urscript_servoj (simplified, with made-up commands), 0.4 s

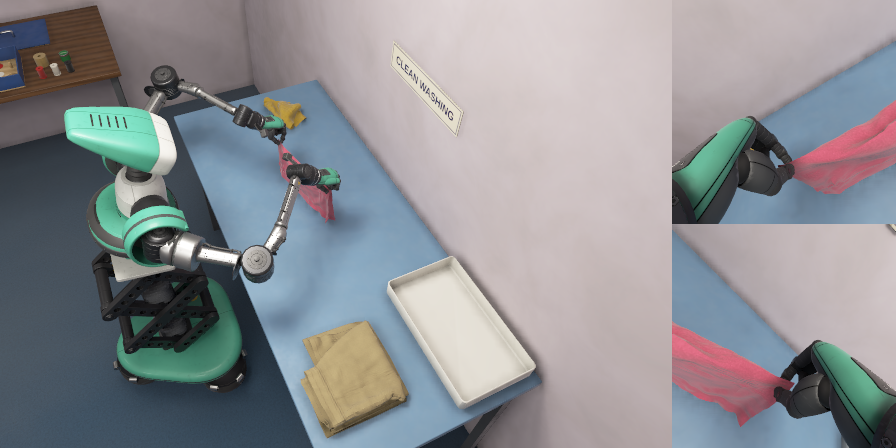R joints 89 40 -68 93 55 -70 38, 645 -118 991, 13 3 -99, 96 23 13, 0, tips 16 41 123, 16 56 124, 7 45 63, -10 43 56, -22 42 51. L joints 123 52 -108 113 58 -73 80, 579 190 992, 14 3 -99, -96 -23 -15, 0, tips 16 -40 123, 17 -53 124, 7 -45 63, -10 -43 56, -22 -42 51. Torso joints 205. Base. Camera 124 -1248 2320, 28 57 -77, 91 -42 2
right: servoj([1.5573, 0.6969, -1.1840, 1.6254, 0.9657, -1.2185, 0.6696])
right: rq_move(255)
right: set_thumb([0.016, 0.041, 0.123])
right: set_index([0.016, 0.056, 0.124])
right: set_middle([0.007, 0.045, 0.063])
right: set_ring([-0.010, 0.043, 0.056])
right: set_little([-0.022, 0.042, 0.051])
left: servoj([2.1488, 0.9146, -1.8888, 1.9702, 1.0161, -1.2753, 1.3976])
left: rq_move(255)
left: set_thumb([0.016, -0.040, 0.123])
left: set_index([0.017, -0.053, 0.124])
left: set_middle([0.007, -0.045, 0.063])
left: set_ring([-0.010, -0.043, 0.056])
left: set_little([-0.022, -0.042, 0.051])
set_torso([0.205])
set_base([0.000, 0.000, 0.0000])

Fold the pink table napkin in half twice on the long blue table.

right: servoj([1.5712, 0.5853, -1.1607, 1.3683, 1.0389, -1.0700, 0.4248])
right: set_thumb([0.020, 0.069, 0.108])
right: set_index([0.022, 0.026, 0.108])
right: set_middle([0.006, 0.045, 0.063])
right: set_little([-0.021, 0.041, 0.051])
left: servoj([2.1380, 0.8302, -1.8850, 1.8996, 0.9632, -1.3456, 1.5030])
left: set_thumb([0.020, -0.069, 0.108])
left: set_index([0.023, -0.024, 0.108])
left: set_ring([-0.011, -0.043, 0.056])
left: set_little([-0.021, -0.041, 0.052])
set_base([0.000, 0.000, -0.0002])
